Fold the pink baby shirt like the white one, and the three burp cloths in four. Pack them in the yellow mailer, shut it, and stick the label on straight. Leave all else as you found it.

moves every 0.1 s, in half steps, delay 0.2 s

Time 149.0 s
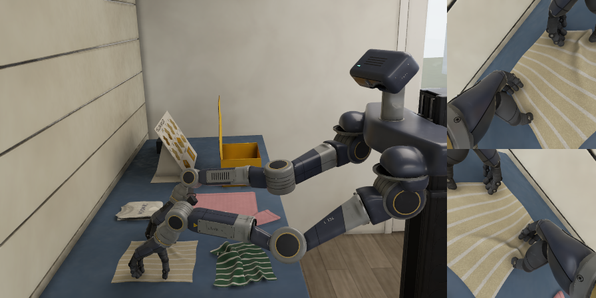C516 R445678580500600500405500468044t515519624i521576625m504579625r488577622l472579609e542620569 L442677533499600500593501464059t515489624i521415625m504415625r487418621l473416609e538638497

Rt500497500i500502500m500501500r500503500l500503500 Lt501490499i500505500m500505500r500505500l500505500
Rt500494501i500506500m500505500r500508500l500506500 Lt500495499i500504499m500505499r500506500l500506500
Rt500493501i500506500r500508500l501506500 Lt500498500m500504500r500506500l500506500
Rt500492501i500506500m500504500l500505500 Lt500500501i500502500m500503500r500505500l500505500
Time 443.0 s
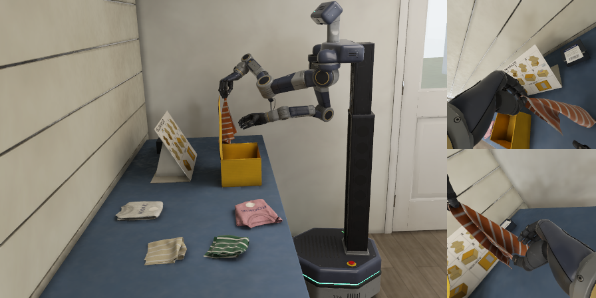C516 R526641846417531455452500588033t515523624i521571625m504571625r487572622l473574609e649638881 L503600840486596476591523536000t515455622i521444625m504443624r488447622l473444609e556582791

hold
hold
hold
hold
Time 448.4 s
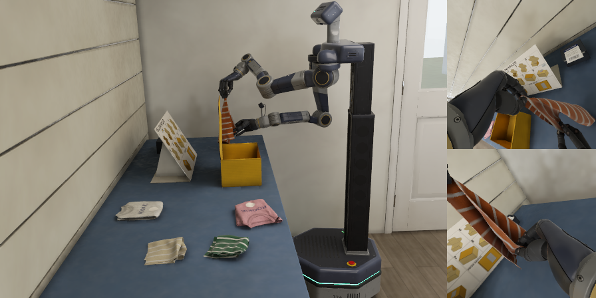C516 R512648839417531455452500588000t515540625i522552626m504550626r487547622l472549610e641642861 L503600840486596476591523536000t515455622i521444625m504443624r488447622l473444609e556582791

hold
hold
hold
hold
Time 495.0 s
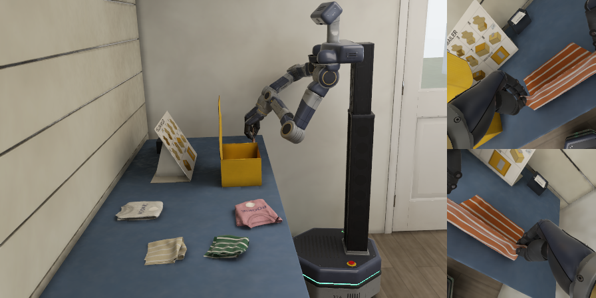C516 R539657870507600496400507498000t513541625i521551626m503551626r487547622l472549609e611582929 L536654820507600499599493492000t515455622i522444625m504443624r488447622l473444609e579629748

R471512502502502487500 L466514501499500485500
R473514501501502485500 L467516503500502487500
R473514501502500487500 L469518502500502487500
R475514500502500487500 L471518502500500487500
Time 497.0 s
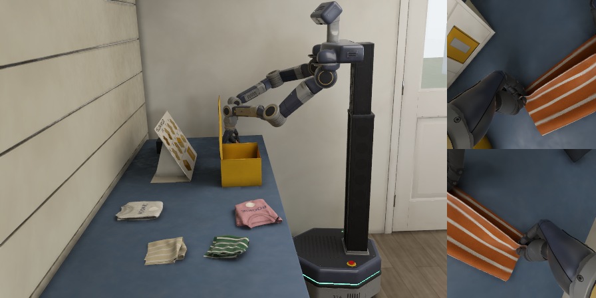C516 R517676873552585499415552502000t513541625i521551626m503551626r487547622l472549609e579589903 L511676823552585495585448492000t515455622i522444625m504443624r488447622l473444609e562612767

R502498499
hold
hold
hold
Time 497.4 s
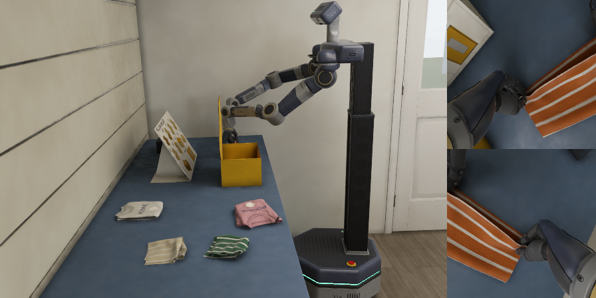C516 R516676873553585499415553502000t513541625i521551626m503551626r487547622l472549609e579589903 L510676823553585495584447492000t515455622i522444625m504443624r488447622l473444609e562612767

hold
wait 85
R500496500 L499498498
Rt503512495i499492497m501497498r500501500l500501500 L497496499t501498500i499503499m500501500r500499500l500499500
R497494499t502501498i500502499m501504499r500508500l499506500 L497494499t500505501i499499500m500498500r500495500l499495500
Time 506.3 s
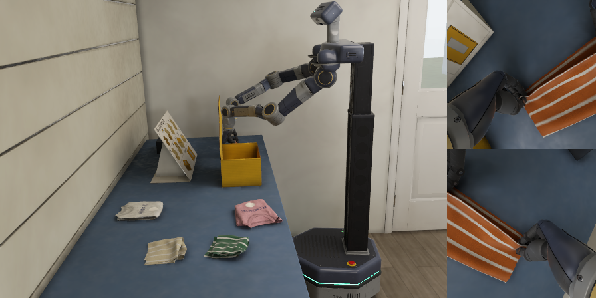C516 R516676873553585499415553502000t513541625i521551626m503551626r487547622l472549609e579589902 L510676823553585495584447492000t515455622i522444625m504443624r488447622l473444609e562612767

R495494498t502500499i500503499m500503499r500507500l500506500 L497494499t500512503i500495501m500495501r500492500l500494500
R495494498t502491500i500508499m500511500r500511500l501511500 L496494499t500515503i500492501m500493501r500492499l500493500
R497494497t503496500i500508499m500505500r500504500l500505500 L496494499t500510502i500495501m500496501r500494500l500494500
R497494499t502488500i500516499m500510500r500511500l500511500 L497496499t500509500i500494500m500494500r500492500l500492500
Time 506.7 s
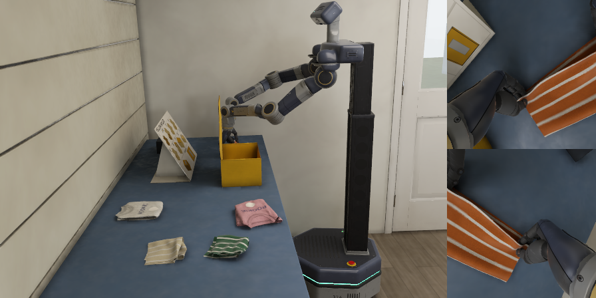C516 R515675873553585499415553502001t514538624i521553625m504556625r487555622l472556609e578589902 L509675823553585495584447492011t515465624i521439625m504439625r488440622l473438609e561610768

R497494499t501496500i500507500m500503500r500505500l500505500 L497496499t500503500i500498500m500498500r500496500l500496500
R497496499t500490500i500510500m500510500r500509500l500511500 L497494499t500506500i500494500m500494500r500494500l500494500
R497496499i500505501r500508500 L497494499r500496500
hold
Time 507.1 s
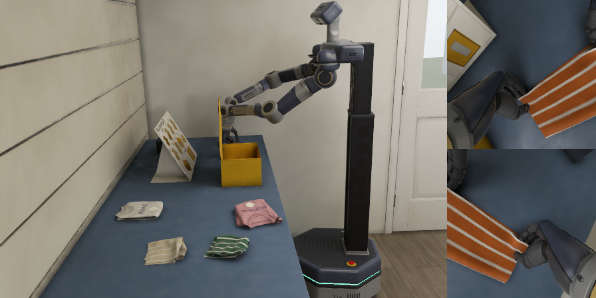C516 R514674873553585499415553502019t515530624i521565624m504563625r487563622l472565610e578588901 L508674823553585495584447492023t515472625i521434626m504434625r488434621l472432609e561610769

R500496500t500498500r500503500 L501498497501500502500
R496498499501500510500 L499498496501500510500l500499500
R491498499500500519500e510492518 L494498496500500519500
R489496499501500523500 L495498498501500523500
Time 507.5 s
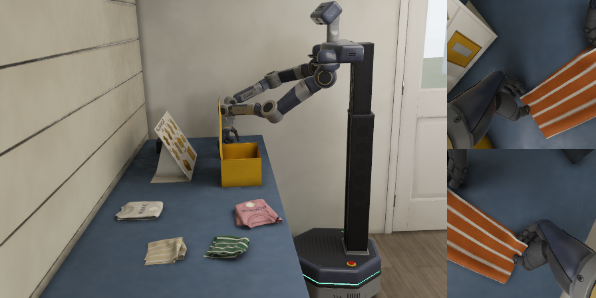C516 R513674873550586499414550502031t515524624i521570625m504570625r487570622l472572610e578588901 L507674823550586495586450492031t515476625i521430626m504430626r488430622l472428609e561610768

R489496499502500525500 L494500500504500524500e509516471
R489500498500500525500 L493502498502500525500
R489502499500500523500 L493502498502500525500
R489502498500500523500 L496504499501500523500
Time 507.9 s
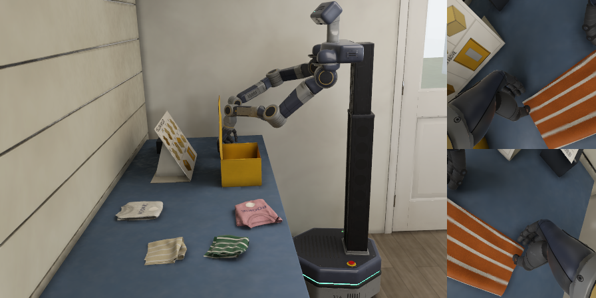C516 R510674873536593500407536502031t515524624i521570625m504570625r487570622l472572610e580586905 L504674823536593497593464491031t515476625i521430626m504430626r488430622l472428609e563614763

R489502499500500525500 L495504498503500522500
R489504499500500525500 L495504498504500524500
R489504498501500521500 L495504498501500523500
R487502498500500513500 L492502501501500515500
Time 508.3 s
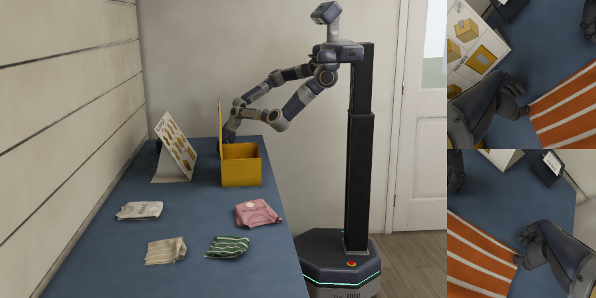C516 R506675873519598500402519502031t515524624i521570625m504570625r487570622l472572610e584587909 L502676823519598498598481491031t515476625i521430626m504430626r488430622l472428609e566618758

R487498498 L485498499
R489486499e489492493 L489486498
R495472498e492478501 L496472499
R497464499 L497464499
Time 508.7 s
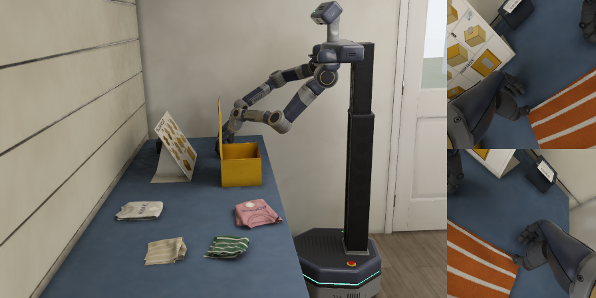C516 R502675873511599500401511502031t515524624i521570625m504570625r487570622l472572610e585588910 L499675823510599499599490491031t515476625i521430626m504430626r488430622l472428609e567620757

R503462501501500502500t500498500i500502500m500502500r500502500l500503500 L500462500500502500500t500502500i500498500m500498500r500498500l500498500
R516454509499498504500 L513466506501512502500
R531450517500496506500t500496500i500504500m500503500r500504500l500504500 L525470512504522505500t500503500i500497500m500497500r500497500l500497500
R538446523500494506500 L533472516504526505500t500504500i500497500m500497500r500497500l500497500
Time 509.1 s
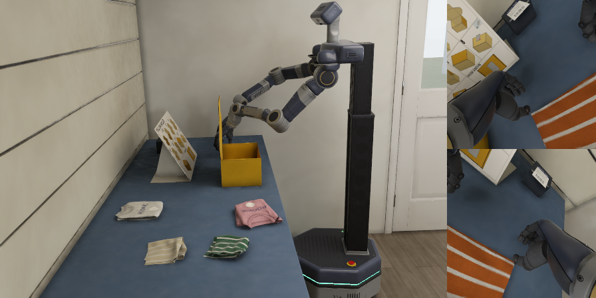C516 R503667874509600500400509502034t515522624i521571625m504572625r487572622l472574610e586583913 L499668824509600499599490487033t515477625i521429626m504429626r488428622l472426609e566619756

R541446522500492506500t500496500i500504500m500504500r500504500l500504500e543468540 L531470517502526506500e502500482
R539446522500492506500e545462538 L531470517502526506500t500504500i500496500m500496500r500496500l500496500
R538448523500494506500t500496500i500503500m500504500r500504500l500504500 L531472515504526505500l500497500
R538448523498494507500i500502500 L531472515503528503500t501504500i500495500m500495500r500495500l500495500
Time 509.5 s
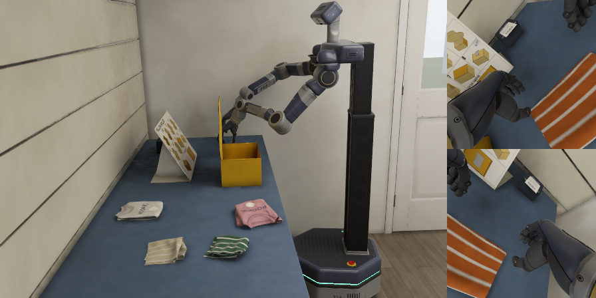C516 R510656879504600500400504497041t515519624i521575625m504575625r487575622l472577610e594578921 L505662827505600499595495470040t515481625i521426626m504426626r488425622l472423609e568620752

R539446520498494507500t500496500i500503500m500503500r500503500l500503500 L531470517501528504500i500498500m500498500r500498500l500498500
R539446520500494506500i500503500m500503500r500503500l500503500 L531470517502526506500t500505500i500496500m500496500r500496500l500496500
R539446522499492504500t500497500i500504500m500503500r500503500l500503500e548464522 L531472515504526505500t500503500
R539446522499492504500t500497500m500503500r500503500l500503500e553462518 L531472515504526505500t500505500i500495500m500495500r500495500l500495500
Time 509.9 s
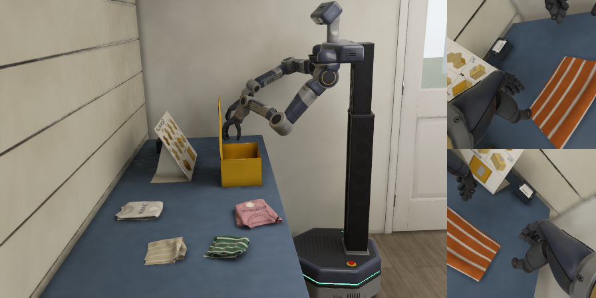C516 R518644885498600500400498492049t515515624i521579625m504579625r487579622l472582610e608570929 L512655832501600500586499449049t515485625i521421626m504421626r487421622l472418610e569620749

R539446520500494506500t500496500i500503500m500503500r500503500l501503500e554466515 L531472515504526505500t500503500i500497500m500497500r500497500l500497500
R539448520498494507500t500496500i500503500m500503500r500504500l501503500e557466512 L531470515504526505500t500505500i500495500m500495500r500495500l500496500
R534450520498494507500 L528472514502526506500l501498500
R523470511 L517484507501516502500l501498500
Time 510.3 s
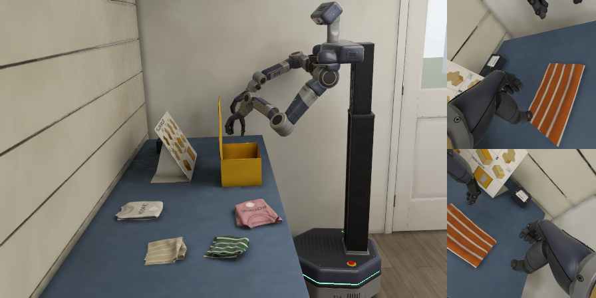C516 R526632890493600499401493487057t515511624i521583625m504583625r487583622l473586610e621562933 L518649836497600503574504433059t515490625i521416626m504416626r487416622l472413610e569621746

L507492502
R501498497
hold
hold
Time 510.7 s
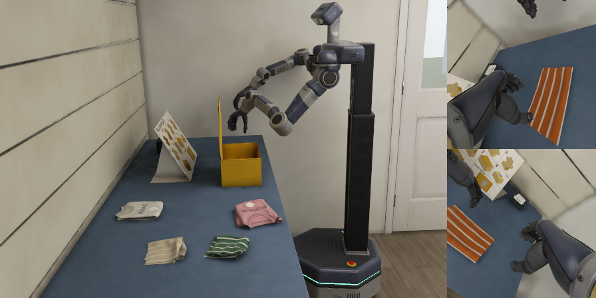C516 R529628891492600499401491485059t514509624i521584625m504584625r487585622l473587610e626560934 L520647837496600504569505428063t515492625i521414626m504414626r487413622l473412609e568620746

hold
L506510511500512500500e496490501
L508524523500526500500
L507530527500530500500
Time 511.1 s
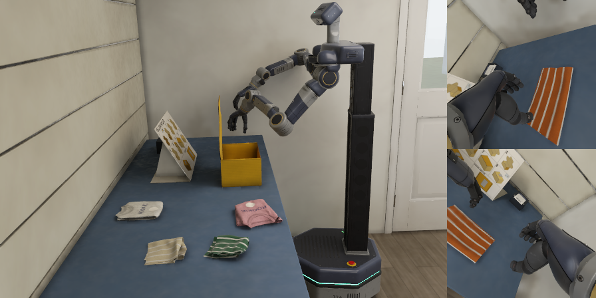C516 R529628891492600499401492485059t514509624i521584625m504584625r487585622l473587610e626559934 L521648838497600504566505425063t515492625i521414626m504414626r487413622l473412610e568619746

L507530525500530500500
L508530523500530500500
L508534518500530500500
L508534516500530500500
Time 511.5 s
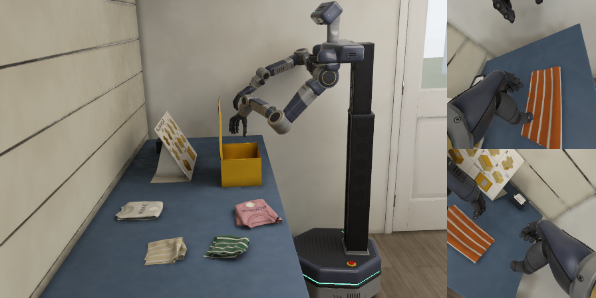C516 R529628892492600499401492485059t514509624i521584625m504584625r487585622l473587610e626559934 L522655844498600503547504412064t515492625i521414626m504414626r487413622l473412610e566618749

L507534514500530500500
L505536513500530500500
L504538511500530500500
L505538509500530500500
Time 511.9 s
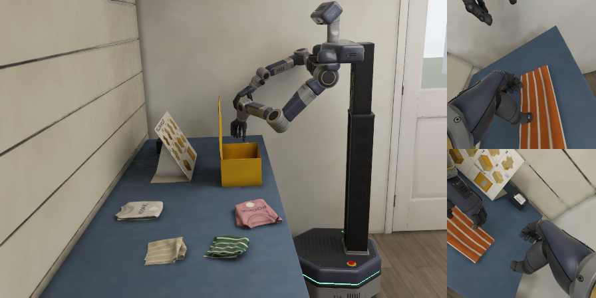C516 R529628891492600499401492485059t514509624i521584625m504584625r487585622l473587610e626559934 L523663848499600503526503403064t515492625i521414626m504414626r487413622l473412610e565617752

L504538507500530500500
L504538505500530500500
L506538504500528500500
L503528501500516500500
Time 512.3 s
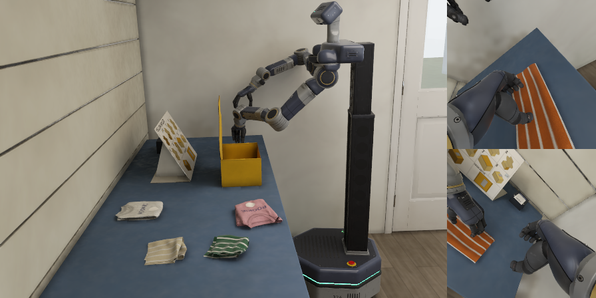C516 R529628892492600499401492485059t514509624i521584625m504584625r487585622l473587610e626559934 L523672850500600502503502400064t515492625i521414626m504414626r487413622l473412610e564616758

L502518499
L501512497
L503510497
Le496494501
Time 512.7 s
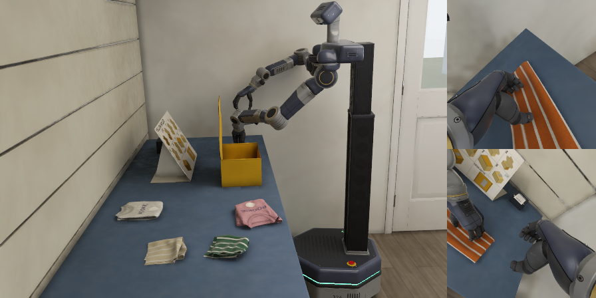C516 R529628892492600499401492485059t514509624i521584625m504584625r487585622l473587610e626559934 L524677850500600502496502400063t515492625i521414626m504414626r487413622l473412610e564616761

Lt500498500i500502500m500502500r500502500l500501500
L501504497t501495500i500501500r500505500l500505500
L503502501t501490500i500504500m500503500r500505500l499504499
L503502503t501486499i500506500m500504499r500504500l499502499
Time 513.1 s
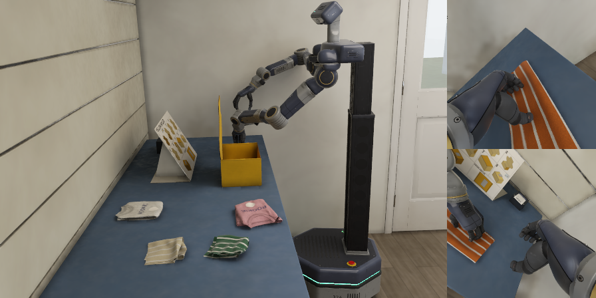C516 R529628891492600499401492485059t514509624i521584625m504584625r487585622l473587610e626559934 L524677851500600502496502400062t515492625i521415626m504415626r487415622l474416611e564615761

L503504503t501486499i500506499m500504499r500503500l499501498
L503504501t500488498i500507499m500506499r500505500l500503499
L503502501t500490499i500507499m500507500r500507500l500506500
L503502501t500493499i500506500m500507500r500507500l500506500
